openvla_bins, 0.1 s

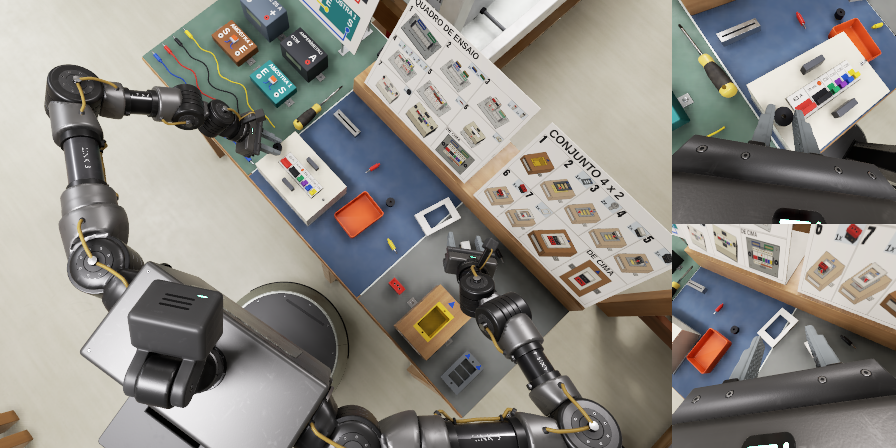R 320 39 1142, 11 -54 84, 99 15 -3, 58. L -169 -219 1290, 64 20 74, -6 97 -22, 25. Base. Camera 2184, 0 -21 -98

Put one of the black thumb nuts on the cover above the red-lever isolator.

128 128 128 128 128 128 135 128 129 130 128 128 128 32 128 128 128
